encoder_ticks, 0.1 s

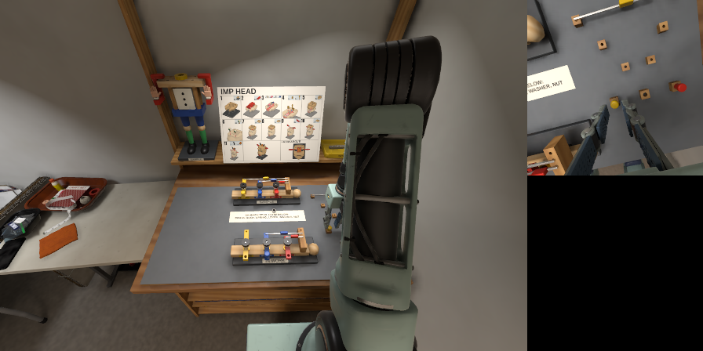R joints 3 35 -19 118 21 31 -37, 433 -135 935, -1 0 -100, 0 -100 0, 28. Torso joints 446. Base. Camera 3 133 1587, 73 -2 -68, -2 -100 0
2077,2442,1831,3386,2287,2405,1628,28,446,0,0,2048

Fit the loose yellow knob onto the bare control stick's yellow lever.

2083,2454,1838,3382,2292,2397,1625,28,445,0,0,2048
